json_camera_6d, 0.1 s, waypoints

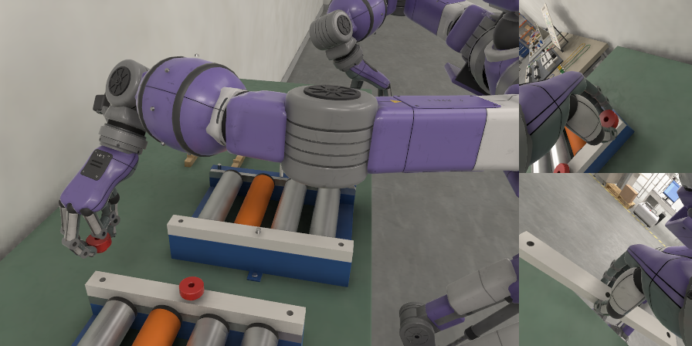R 252 -141 1032, -1 86 51, 100 -1 4, 25, tips 15 26 124, 21 66 125, 4 66 125, -12 66 122. L -235 94 636, -1 86 51, 51 -44 74, 27, tips 15 -26 124, 24 -67 126, 6 -68 125, -10 -43 56. Base. Camera 1345, 1 -86 -51
{"right": {"position": [0.252, -0.141, 1.032], "rotation": [-0.039, -0.513, 0.857, 0.999, -0.015, 0.036], "gripper": 0.025, "thumb": [0.015, 0.026, 0.124], "index": [0.021, 0.066, 0.125], "middle": [0.004, 0.066, 0.125], "ring": [-0.012, 0.066, 0.122]}, "left": {"position": [-0.235, 0.094, 0.636], "rotation": [-0.862, -0.270, 0.430, 0.507, -0.438, 0.742], "gripper": 0.027, "thumb": [0.015, -0.026, 0.124], "index": [0.024, -0.067, 0.126], "middle": [0.006, -0.068, 0.125], "ring": [-0.010, -0.043, 0.056]}, "base": [0.000, 0.000, 0.000]}

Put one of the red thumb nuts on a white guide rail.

{"right": {"position": [0.252, -0.141, 1.032], "rotation": [-0.039, -0.518, 0.854, 0.999, -0.012, 0.038], "gripper": 0.011, "thumb": [0.016, 0.044, 0.119], "index": [0.020, 0.056, 0.122], "middle": [0.004, 0.061, 0.123], "ring": [-0.012, 0.062, 0.121]}, "left": {"position": [-0.234, 0.094, 0.636], "rotation": [-0.862, -0.262, 0.434, 0.506, -0.439, 0.742], "gripper": 0.012, "thumb": [0.018, -0.039, 0.121], "index": [0.022, -0.057, 0.123], "middle": [0.006, -0.064, 0.123], "ring": [-0.010, -0.044, 0.056]}, "base": [-0.003, 0.029, 0.000]}
